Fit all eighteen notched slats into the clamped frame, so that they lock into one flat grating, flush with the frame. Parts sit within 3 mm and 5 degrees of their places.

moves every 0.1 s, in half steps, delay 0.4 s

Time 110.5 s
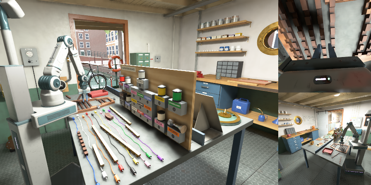C515 R364609594500600500586500551023e349469563

R618500435500554500500
R614500427500556500500e548508491
R606500419500558500500
R600500414498560498500
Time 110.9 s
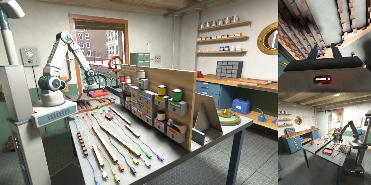C515 R387596586500600500598500521045e354463552

R594500406498562498500
R586500400500562500500
R577500392500562500500
R571500390498562500500
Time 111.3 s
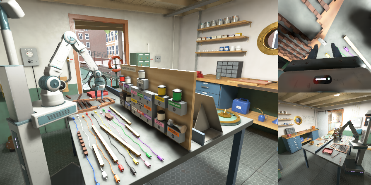C515 R407596573499600500599501485045e365465549

R561500387498562500500
R555502383500562498500
R545500379500562498500e541512473
R537500377498562500500
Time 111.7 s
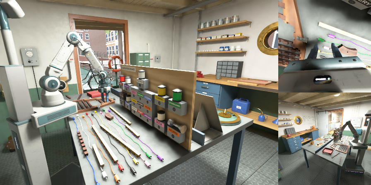C515 R426596552499600500583501444045e375466545

R529500377498562500500
R523500373500562500500
R513500366500564500500
R503500368498562500500
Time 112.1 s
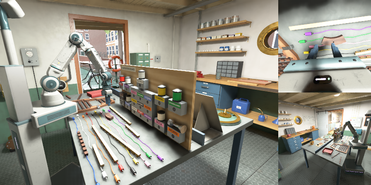C515 R438596525500600501546501411045e384469539

R495500370498562500500
R487500368498560500500
R477500367500560500500e533518449
R469500369500558500500e531520447
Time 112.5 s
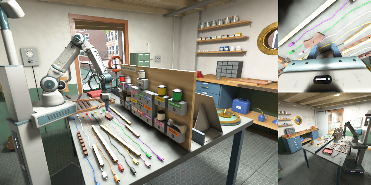C515 R443597498499600501502501400045e393472531

R461498373498556500500e527518443
R453500375498554500500e524516439
R445500379498552500500e520516434
R441500387500550500500e518518432
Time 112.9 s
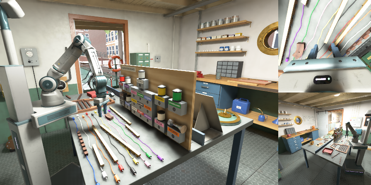C515 R440597471500600501460500409045e401475521

R442498403500542500500e512514438
R448502421500534500500e507514448
R463508449498522500500e507512464
R481514474498510500500e507510478
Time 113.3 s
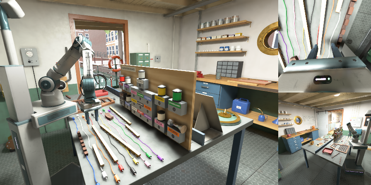C515 R430597445500600500428500431045e406479508

R494514492e506508490
R498512498500500500500
hold
hold
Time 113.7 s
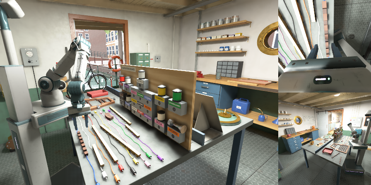C515 R421597431500600500415500447045e408482497

hold
R500520494500500500487
R500544488
R500566488
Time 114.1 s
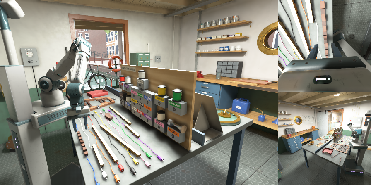C515 R420600430500600500415500448045e409483495

R500572492
R498562496
R498544498
R500528500
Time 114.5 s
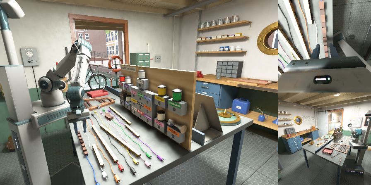C515 R420605428500600500415500448032e411486493

R500516502
R502508500
hold
hold
